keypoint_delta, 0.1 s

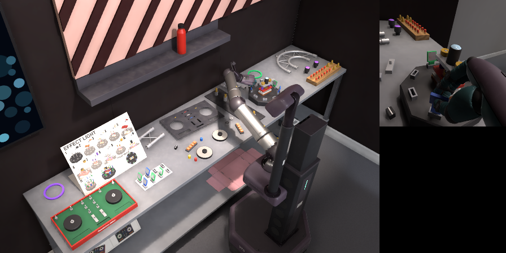R 421 1475 2098, 32 84 44, 95 -29 -15, 1, tips 15 37 124, 23 54 125, 6 53 125, -10 43 56, -22 42 51. Base. Camera 1588, -1 67 75, 100 1 0

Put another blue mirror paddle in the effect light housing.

R500501502506498496498500498t501512496i499494498m500494497r500500500l500500500
